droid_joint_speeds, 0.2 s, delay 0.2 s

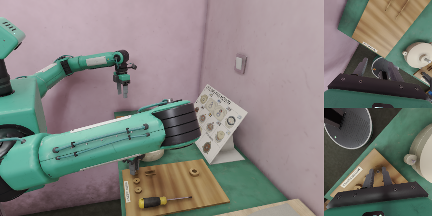R joints 107 22 -122 119 -87 60 -39, 451 -59 34, 0 1 -100, 76 65 0, 24. L joints 100 62 -84 107 -81 103 -124, 539 348 232, -1 0 -100, 16 -99 0, 62. Torso joints 624. Base. Camera 207 -744 651, 43 80 -41, 88 -47 2

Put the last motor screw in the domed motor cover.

[0.00, 0.01, 0.01, -0.01, 0.03, 0.01, -0.02, 0.97, 0.00, 0.00, 0.00, 0.00, 0.00, 0.00, 0.00, 0.44, 0.000, 0.000, 0.000, 0.00]
